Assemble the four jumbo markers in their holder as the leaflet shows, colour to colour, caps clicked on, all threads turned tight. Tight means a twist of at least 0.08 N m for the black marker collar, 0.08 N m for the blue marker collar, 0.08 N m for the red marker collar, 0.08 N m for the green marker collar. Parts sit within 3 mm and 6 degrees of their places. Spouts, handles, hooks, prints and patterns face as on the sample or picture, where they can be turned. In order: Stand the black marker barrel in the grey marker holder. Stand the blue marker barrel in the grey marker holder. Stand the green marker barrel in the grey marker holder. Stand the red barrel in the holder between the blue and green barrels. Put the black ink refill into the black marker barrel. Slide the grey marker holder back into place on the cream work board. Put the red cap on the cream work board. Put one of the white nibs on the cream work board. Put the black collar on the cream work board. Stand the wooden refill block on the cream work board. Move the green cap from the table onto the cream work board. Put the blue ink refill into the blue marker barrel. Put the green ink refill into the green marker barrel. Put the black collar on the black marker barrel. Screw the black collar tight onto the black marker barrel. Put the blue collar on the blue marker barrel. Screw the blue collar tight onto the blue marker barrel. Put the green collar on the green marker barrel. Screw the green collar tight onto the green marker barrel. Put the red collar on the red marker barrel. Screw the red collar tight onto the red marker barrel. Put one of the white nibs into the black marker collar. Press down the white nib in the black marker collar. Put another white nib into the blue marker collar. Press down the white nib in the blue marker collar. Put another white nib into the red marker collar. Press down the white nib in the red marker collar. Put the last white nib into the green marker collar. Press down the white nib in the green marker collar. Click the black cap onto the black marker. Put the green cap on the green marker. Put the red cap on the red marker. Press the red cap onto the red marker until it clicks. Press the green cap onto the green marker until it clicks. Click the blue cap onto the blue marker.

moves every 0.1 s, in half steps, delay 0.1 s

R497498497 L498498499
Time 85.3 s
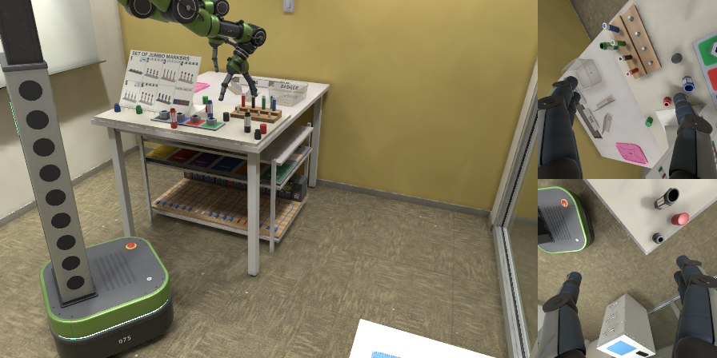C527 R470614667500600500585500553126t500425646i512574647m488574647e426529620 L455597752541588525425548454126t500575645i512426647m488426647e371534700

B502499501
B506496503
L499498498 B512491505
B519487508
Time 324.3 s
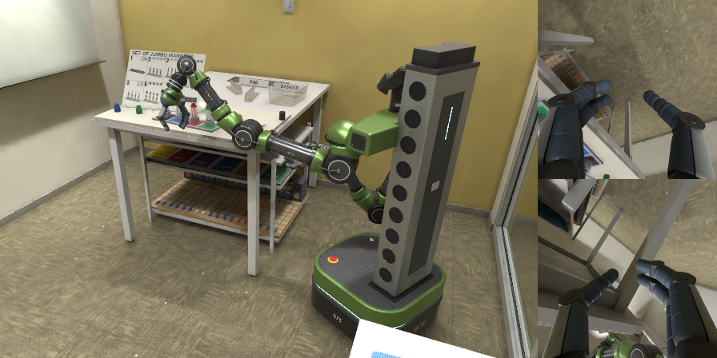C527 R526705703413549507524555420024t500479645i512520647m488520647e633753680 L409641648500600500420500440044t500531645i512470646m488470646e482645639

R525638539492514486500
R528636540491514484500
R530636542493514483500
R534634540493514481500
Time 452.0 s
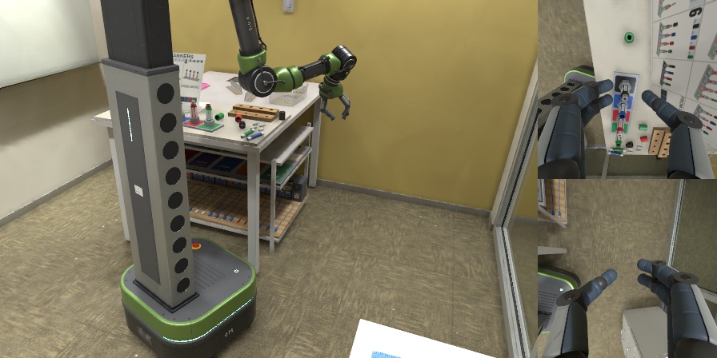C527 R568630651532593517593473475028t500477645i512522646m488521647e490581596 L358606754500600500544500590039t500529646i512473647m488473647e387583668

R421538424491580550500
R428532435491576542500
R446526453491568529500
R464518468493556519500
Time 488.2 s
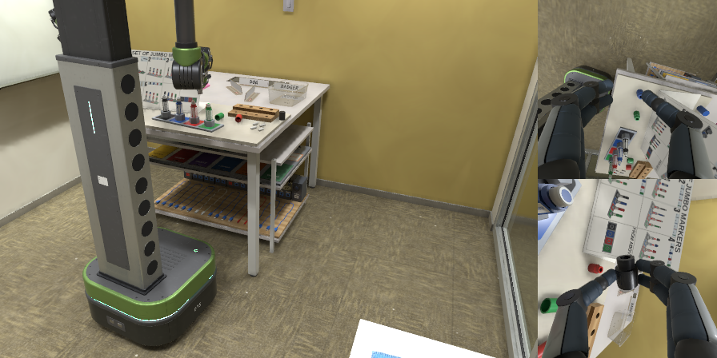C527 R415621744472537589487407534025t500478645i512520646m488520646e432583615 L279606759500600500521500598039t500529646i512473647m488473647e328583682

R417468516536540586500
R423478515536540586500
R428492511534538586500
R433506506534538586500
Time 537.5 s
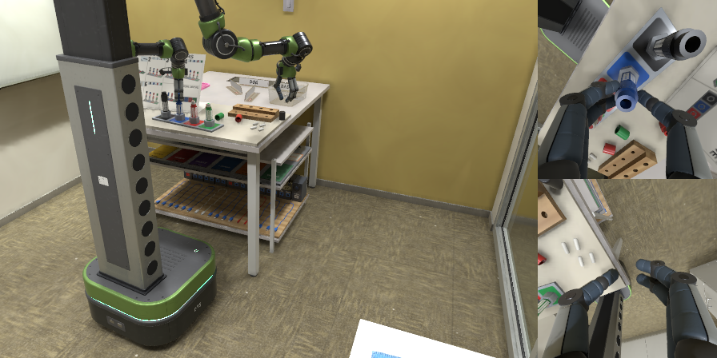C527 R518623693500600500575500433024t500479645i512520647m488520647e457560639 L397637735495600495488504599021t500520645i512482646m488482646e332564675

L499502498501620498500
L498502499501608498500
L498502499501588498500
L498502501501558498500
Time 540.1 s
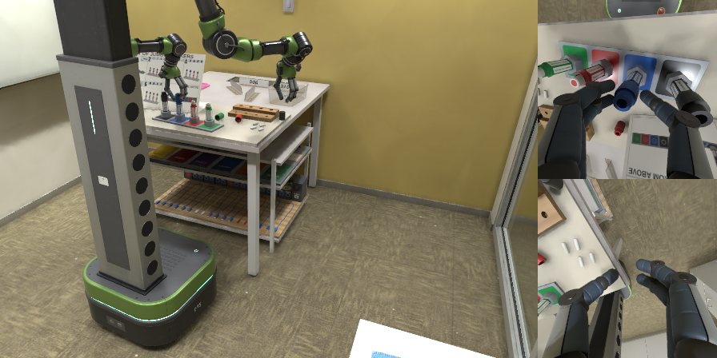C527 R518623693500600500575500433024t500479645i512520647m488520647e457560639 L396636735523597491410525536034t500526646i512475647m488475647e335564677

L496498493500360500500
L498498492500360500500
L500500494498360501500
L501500496498360501500
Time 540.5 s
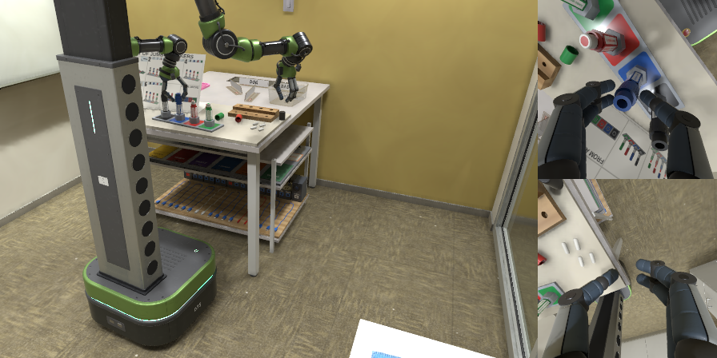C527 R518623693500600500575500433024t500479645i512520647m488520647e457560639 L396636734523597510412525461034t500526646i512475647m488475647e335564677

L501500496498360501500
L501500496498360501500
L503498495498360501500
L503498497500360500500
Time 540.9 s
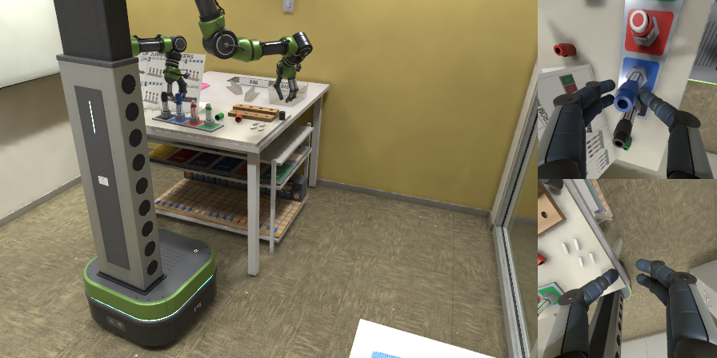C527 R518623694500600499575500433024t500479645i512520647m488520647e457560639 L397636734509597523466525409034t500526646i512475647m488475647e336564678

L503498497500360500500
L504500499500360500500
L504500501499360498500
L502498501499360498500
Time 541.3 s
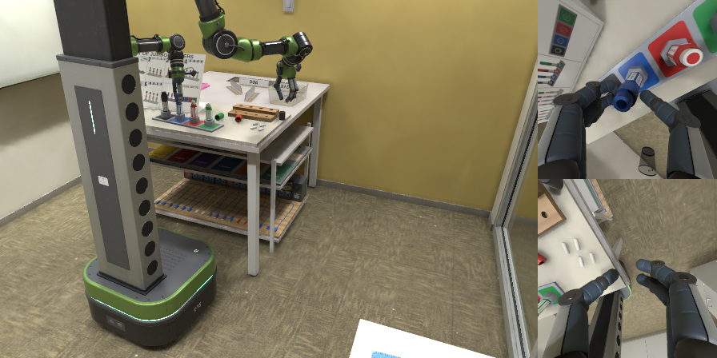C527 R518623693500600500575500433024t500479645i512520647m488520647e457560639 L397636734489597523541525412034t500526646i512475647m488475647e335564677

L501498502499360498500
L501498502499360498500
L501500504499360498500
L499500504499360498500
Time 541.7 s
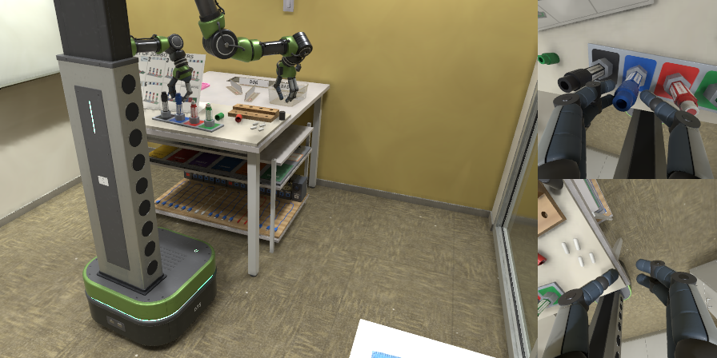C527 R518623694500600500575500433024t500479645i512520647m488520647e457560639 L397636734476597508591525468034t500526646i512475647m488475647e334564676

L499500504501364498500
L499498504501382498500
L499498502502406499500
L499498502502440499500
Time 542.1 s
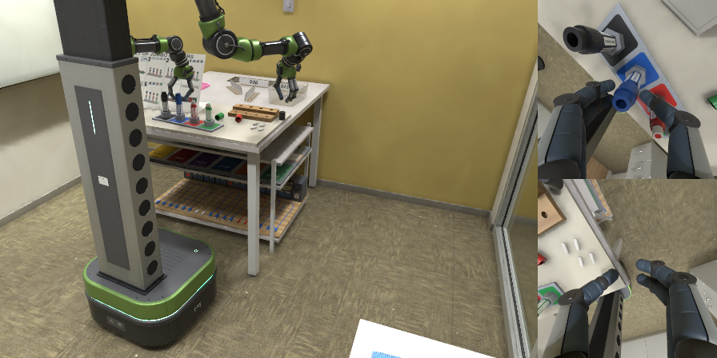C527 R518623694500600500575500433024t500479645i512520647m488520647e457560639 L397636735477597491589525537034t500526646i512475647m488475647e332564675

hold
L499500498500488500500
hold
hold
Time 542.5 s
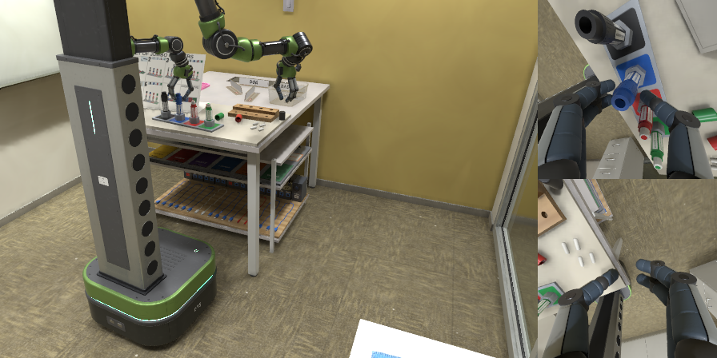C527 R518623694500600500575500433024t500479645i512520647m488520647e457560639 L398636735480597487580524554034t500526646i512475647m488475647e332564675

L498498499
Lt500494500i500505500m500506500
L498498499500502500500
Lt500494500i500505500m500506500
Lt500494500i500505500m500506500
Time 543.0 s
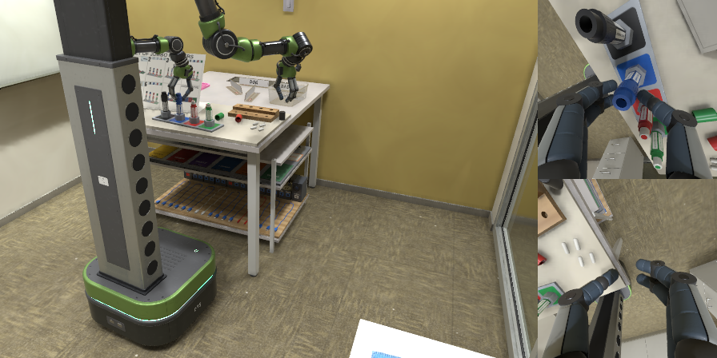C527 R518623694500600500575500433024t500479645i512520647m488520647e457560639 L397636735479597486580525554026t500522646i512479647m488479647e332564675

L498500499500502500500t500498499i500501499m500502499
Lt500494498i500504499m500505498
L498500499500516500500t500491496i500507497m500508497
L499500498500536500500t500488495i500509497m500510496
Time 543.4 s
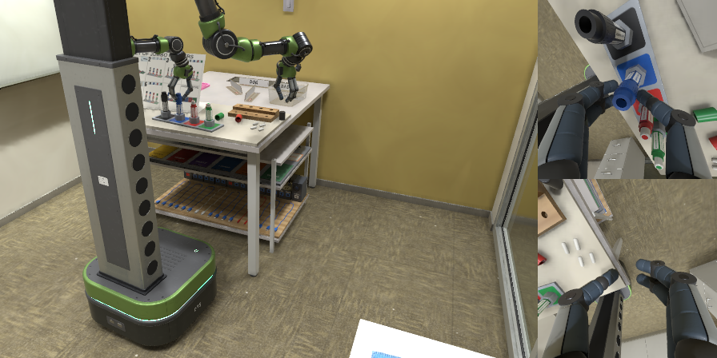C527 R518623693500600500575500433024t500479645i512520647m488520647e457560639 L397636735479597487581525553024t500521646i512479647m488480647e332564675

L499498496500568500500t500489496m500509497
L500498494500598500500m500509497
L500498492499622498500
L500500492499634498500
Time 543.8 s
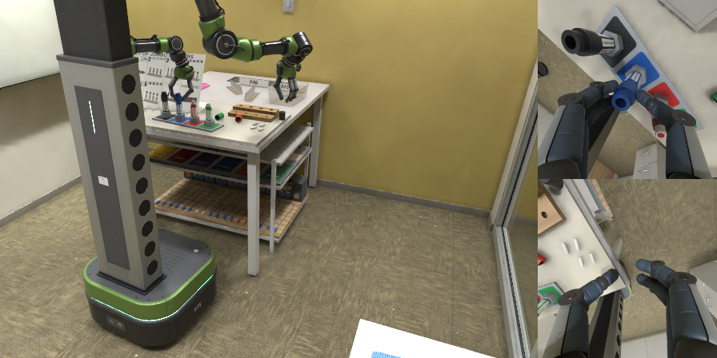C527 R519623694500600500575500433024t500479645i512520647m488520647e457560639 L397636735475597496595525518022t500520645i512480646m488481647e333564675

L498500492499638498500
L496500493499640498500
L494500493500640500500
L495500495500640500500
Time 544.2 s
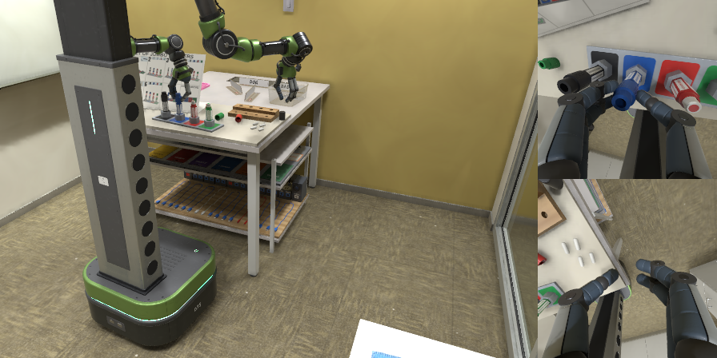C527 R518623693500600500575500433024t500479645i512520647m488520647e457560639 L397637734480597514580525446022t500520645i512480646m488481647e333564675

L495500495498640501500
L493500496498640501500
L491500498498638501500
L491500498498638501500
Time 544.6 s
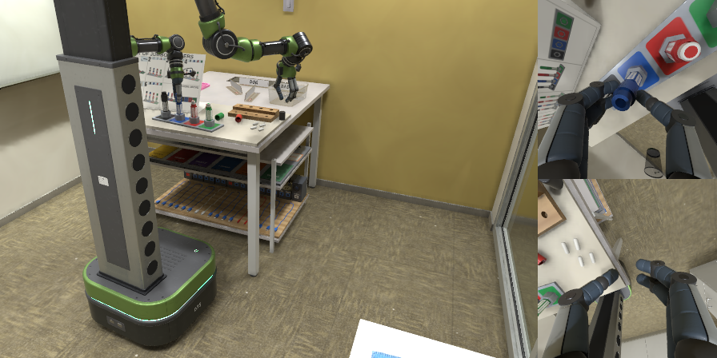C527 R518623693500600500575500433024t500479645i512520647m488520647e457560639 L397637733496597525517525405022t500520645i512480646m488481647e335564677

L492498500500638500500
L492498502500640500500
L492500502500640500500
L495500504501640502500
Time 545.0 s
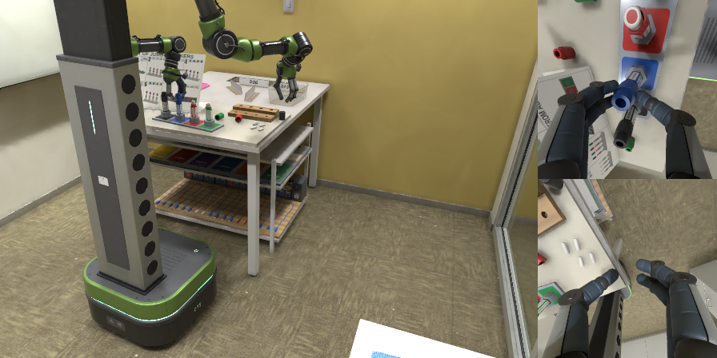C527 R518623694500600500575500433024t500479645i512520647m488520647e457560639 L396637734515597520445525421022t500520645i512480646m488481647e335564677

L495500504501640502500
L497500505501640502500
L497500505500640500500
L497500505500638500500
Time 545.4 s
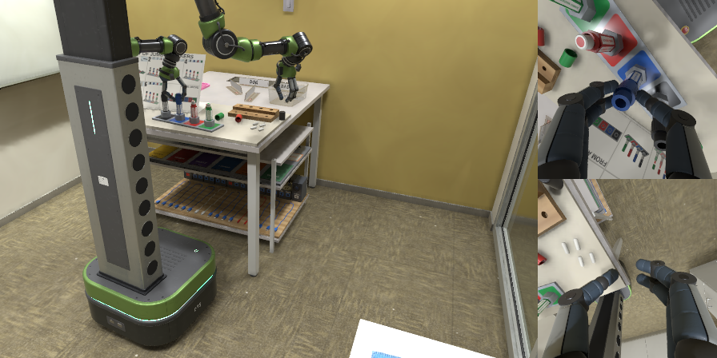C527 R518623694500600500575500433024t500479645i512520647m488520647e457560639 L396637735525597504405525484022t500520645i512480646m488481647e336564678

L499500504500638500500
L499500504501640502500
L501500504501640502500
L503500503502640499500
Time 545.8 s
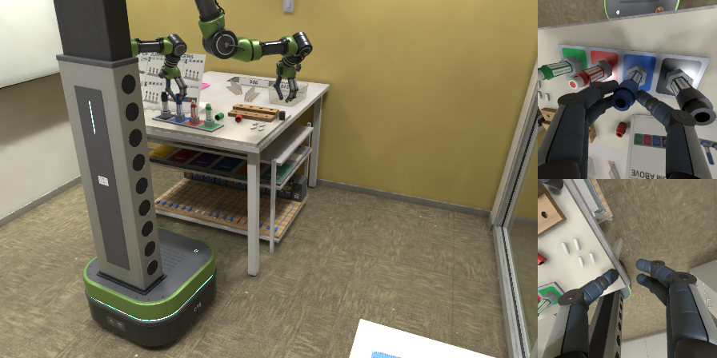C527 R518623694500600500575500433024t500479645i512520647m488520647e457560639 L396637735520597485421525556022t500520645i512480646m488481647e335564677

L502500501502640499500
L504500501502640499500
L504500499502638499500
L504500499500638500500
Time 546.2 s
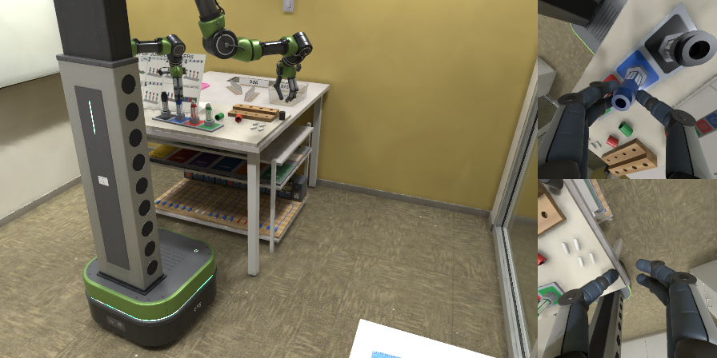C527 R518623694500600500575500433024t500479645i512520647m488520647e457560639 L397637735503597475485525596022t500520645i512480646m488481647e334564676

L504500499499628498500
L504500499501608498500
L502500499501578498500
hold
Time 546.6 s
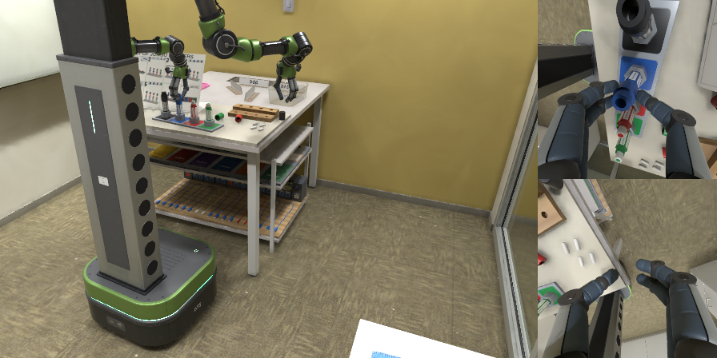C527 R518623694500600499575500433024t500479645i512520647m488520647e457560639 L397637735487597479549525583022t500519645i512480646m488481647e333564675

hold
L498500501500506500500
hold
hold
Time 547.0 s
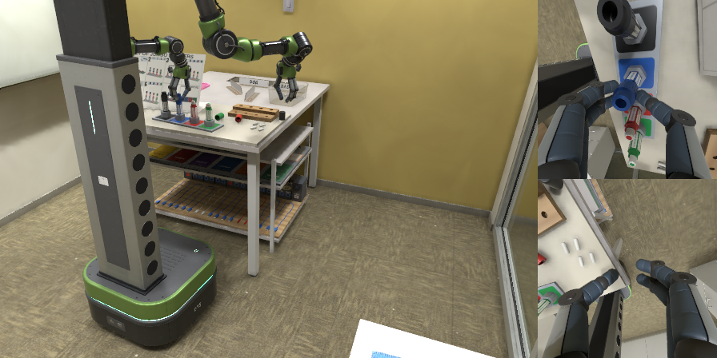C527 R518623693500600500575500433024t500479645i512520647m488520647e457560639 L397637735485597481560524576022t500519645i512480646m488481647e332564675

hold
Lt500493498i500507498m500507498
L498500499500498500500t500498499i500502499m500502499
L498500499500494500500t500501500i500499500m500499500
L498500499500490500500t500502500i500498500m500498500
L496498499500472500500t500503500i500497500m500497500
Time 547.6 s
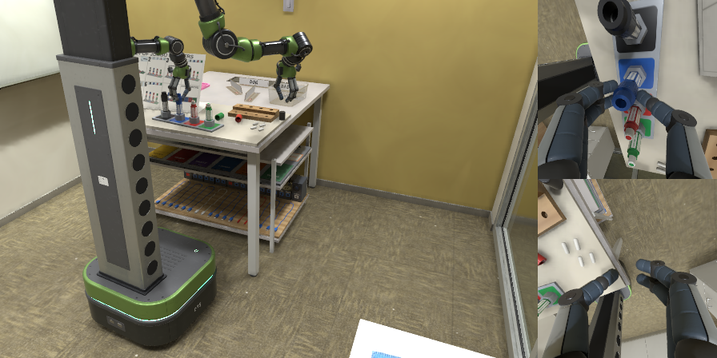C527 R518623693500600500575500433024t500479645i512520647m488520647e457560639 L397637735485597481559525577025t500521645i512479646m488479647e333564675

L496498499500448500500t500504500i500496500m500497500
L494498500500414500500m500497500
L492498500500388500500i500499500
L492498500502372499500
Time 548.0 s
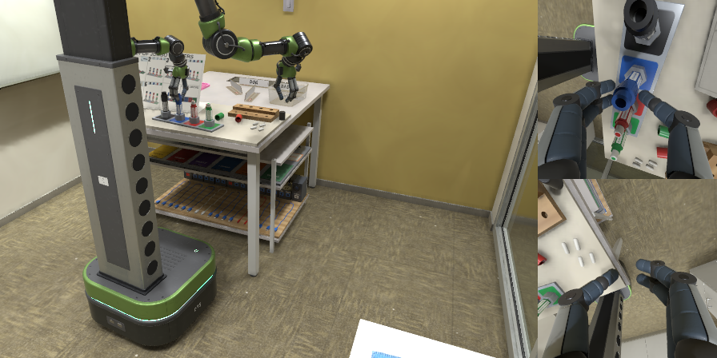C527 R518623694500600500575500433024t500479645i512520647m488520647e457560639 L397637735492597476531525592032t500525645i512475647m488476647e333564675

L492498500502364499500t500501500m500499500
L494498500502362499500
L493498498500360500500
L493500496501360502500
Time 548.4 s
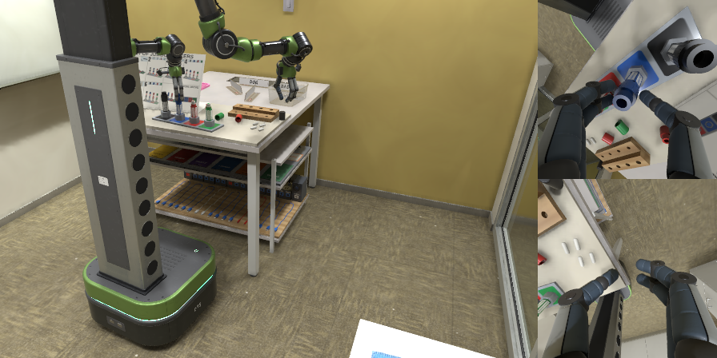C527 R518623693500600500575500433024t500479645i512520647m488520647e457560639 L396637735511597477459525588033t500525645i512475646m488475647e333564675

L495500495501362502500
L495500495501362502500
L496498495500362500500
L496498493500362500500
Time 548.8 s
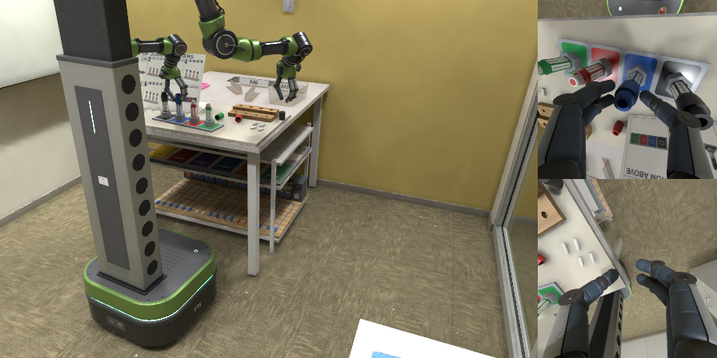C527 R518623694500600499575500433024t500479645i512520647m488520647e457560639 L396637735523597492409525533033t500526645i512475646m488475647e335564677

L498498492500362500500
L498500494499362502500
L498500494499360502500
L501500496498360501500
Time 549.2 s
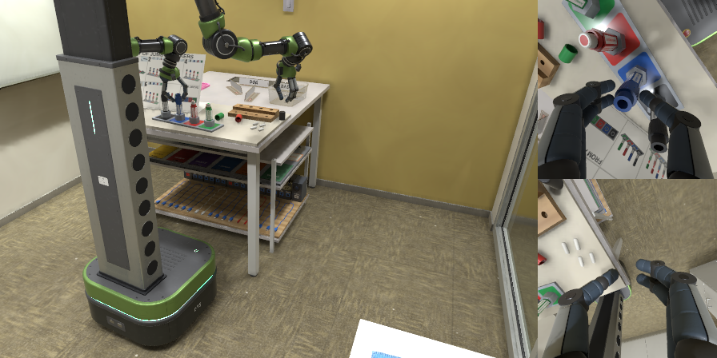C527 R518623693500600500575500433024t500479645i512520647m488520647e457560639 L396637734523597511412525459033t500526645i512475646m488475647e336564678

L501498496500360500500
L501498496500362500500
L503498495500362500500
L503500497498362501500
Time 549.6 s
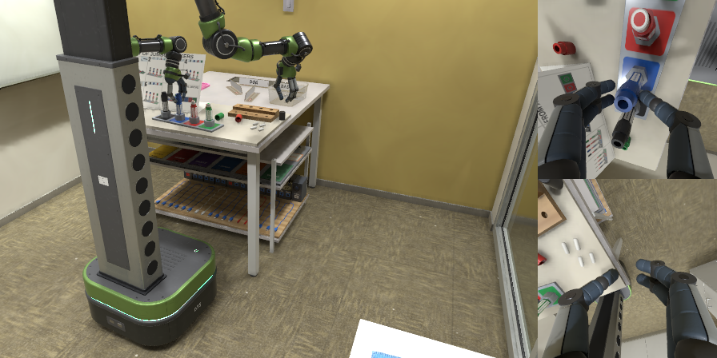C527 R519623694500600499575500433024t500479645i512520647m488520647e457560639 L397637734508597524467525409033t500526645i512475646m488475647e336564678

L503500497498360499500
L502500499499360498500
L502498501499360498500
L502498501499362498500
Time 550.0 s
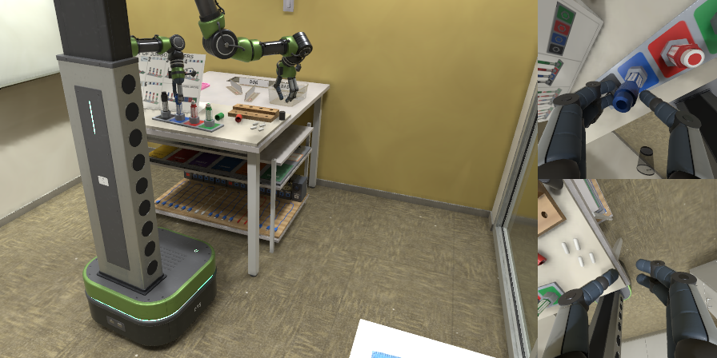C527 R518623694500600500575500433024t500479645i512520647m488520647e457560639 L397637734489597522542525413033t500526645i512475646m488475647e335564677

L503498503499362498500
L501498502500362500500
L501498504500362500500
L499500504500362500500
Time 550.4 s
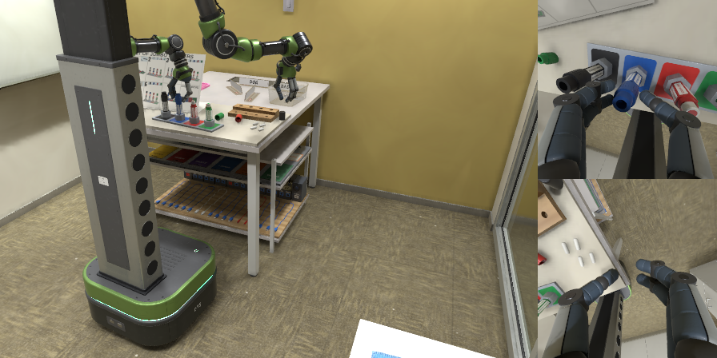C527 R518623693500600500575500433024t500479645i512520647m488520647e457560639 L397637734476597508591525468033t500526645i512475646m488475647e334564676

L499500504501364498500
L499500504501382498500
L499498502501406498500
L500498500501440498500
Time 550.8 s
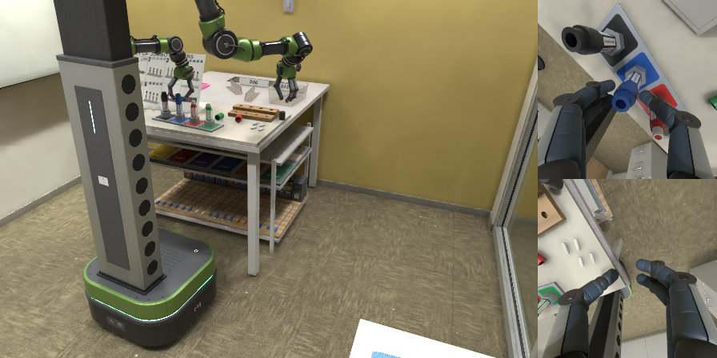C527 R518623694500600500575500433024t500479645i512520647m488520647e457560639 L397637735477597490589525537033t500526645i512475646m488475647e333564675

hold
hold
hold
hold
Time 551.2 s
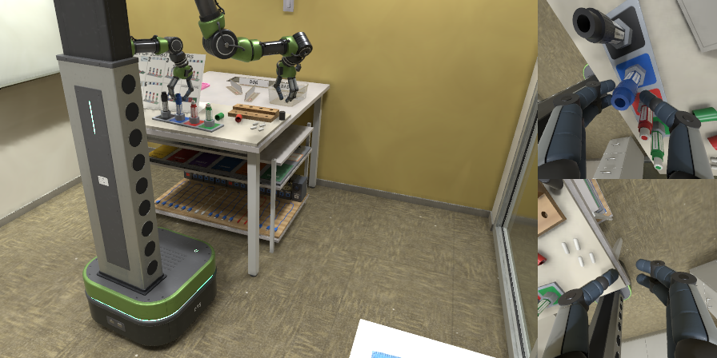C527 R518623694500600500575500433024t500479645i512520647m488520647e457560639 L398637735480597487581524554033t500526645i512475646m488475647e332564674

hold
Lt500496500i500505500m500505500
hold
L498500499500502500500m500505500
Lt500496500i500505500m500506500
Lt500496501i500499500m500506500
